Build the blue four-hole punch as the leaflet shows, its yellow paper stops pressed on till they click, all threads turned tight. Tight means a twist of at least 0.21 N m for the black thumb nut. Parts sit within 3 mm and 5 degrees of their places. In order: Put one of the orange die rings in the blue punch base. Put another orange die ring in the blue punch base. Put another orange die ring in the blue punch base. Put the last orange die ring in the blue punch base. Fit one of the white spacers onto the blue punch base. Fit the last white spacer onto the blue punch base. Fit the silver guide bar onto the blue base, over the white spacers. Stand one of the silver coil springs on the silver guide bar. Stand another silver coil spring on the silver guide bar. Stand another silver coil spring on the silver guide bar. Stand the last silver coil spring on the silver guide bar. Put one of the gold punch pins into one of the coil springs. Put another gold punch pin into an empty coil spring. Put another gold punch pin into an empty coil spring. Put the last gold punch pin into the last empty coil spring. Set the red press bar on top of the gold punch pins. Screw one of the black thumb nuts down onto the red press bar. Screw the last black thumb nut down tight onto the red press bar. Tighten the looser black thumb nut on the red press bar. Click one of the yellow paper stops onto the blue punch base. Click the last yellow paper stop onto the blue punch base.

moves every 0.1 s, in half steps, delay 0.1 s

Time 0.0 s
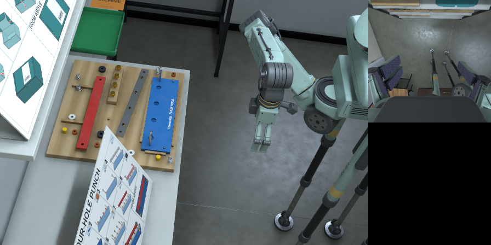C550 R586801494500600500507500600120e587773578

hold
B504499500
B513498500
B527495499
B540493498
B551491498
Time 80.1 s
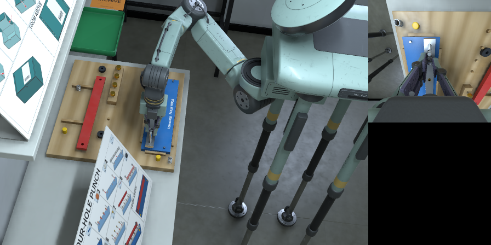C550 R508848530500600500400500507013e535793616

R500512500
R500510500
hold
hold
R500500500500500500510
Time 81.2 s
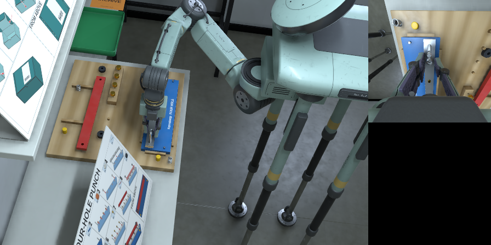C550 R508850530500600500400500507023e535794616

R502444500500500500505
R506428492e506466488
R516436480500504500500e502460481
R535460453500510500500e478478466
R554488430500514498500e458492450
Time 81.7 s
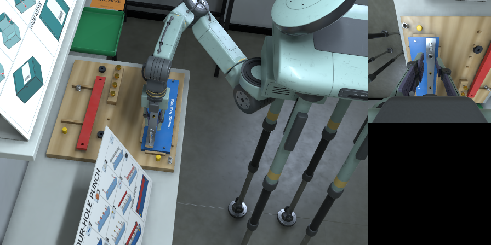C550 R510837528500600500400500508028e536788614

R563510418500518498500e443506439
R560524423500518500500e445510437
R548550442500514500500
R527566467500510500500
R511558485
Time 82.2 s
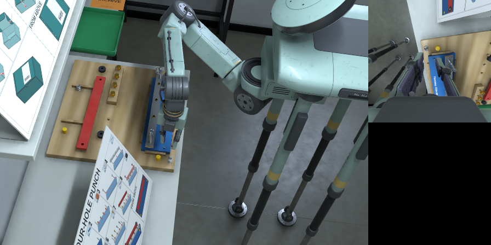C550 R524840510500600500402500522028e523788600

R503536495
R502518500
R500506500
hold
hold
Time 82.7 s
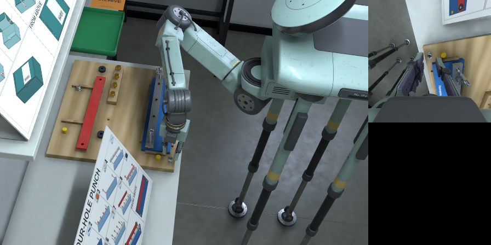C550 R526849508500600500403500524028e521791598

R500522500
R500544500
R502548500e494514501
R502534500
hold
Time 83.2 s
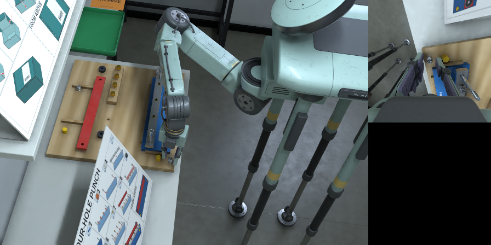C550 R526857508500600500403500524028e520794598

R500504500
hold
R500500500500500500481
R500502500
hold
hold
